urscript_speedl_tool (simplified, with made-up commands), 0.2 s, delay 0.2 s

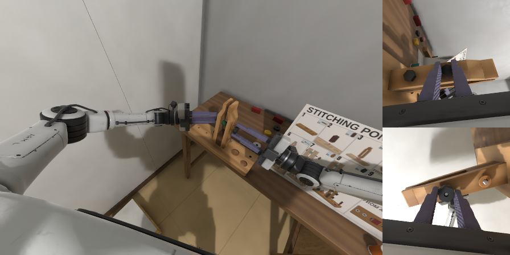R 188 396 353, -72 -1 69, -30 90 -30, 34. L 111 397 431, 100 1 2, 1 -100 0, 22. Base. Head 15 47. Camera 561, 0 73 68, 100 0 0

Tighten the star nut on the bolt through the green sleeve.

right: speedl(in_tool([0.003, 0.003, 0.001, 0.04, 0.01, 0.00]), a=5)
right: rq_move(157)
left: speedl(in_tool([0.000, 0.000, 0.000, 0.00, 0.00, 0.00]), a=5)
left: rq_move(255)
set_base([0.000, 0.000, 0.00])
set_head([0.00, 0.00])
